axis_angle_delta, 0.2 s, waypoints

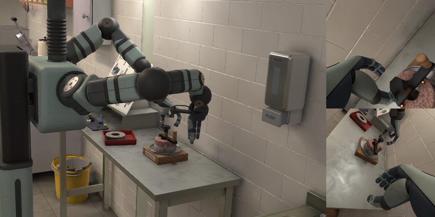R 450 -259 922, -1 1 -100, 50 87 0, 30, tips 12 18 104, 18 60 106, 3 61 105, -10 61 102. L 528 27 885, -1 0 -100, -100 3 1, 49, tips 12 -5 105, 20 -66 105, 6 -67 105, -8 -34 56. Base. Camera -336 -1463 1394, 47 85 -25, 88 -47 5

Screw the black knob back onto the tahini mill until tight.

right position: 0.0 0.0 0.0; rotation: -0.33 -0.32 -0.89 0.8; gripper: 3.0; thumb: 0.0 0.0 0.0; index: 0.0 0.0 0.0; middle: 0.0 0.0 0.0; ring: 0.0 0.0 0.0
left position: 1.3 -0.7 0.0; rotation: 0.01 0.02 1.00 3.5; gripper: 4.3; thumb: -0.1 -0.7 0.0; index: 0.0 0.0 0.0; middle: 0.0 -0.1 0.0; ring: 0.0 0.0 -0.1
base: 0.0 0.0 0.0
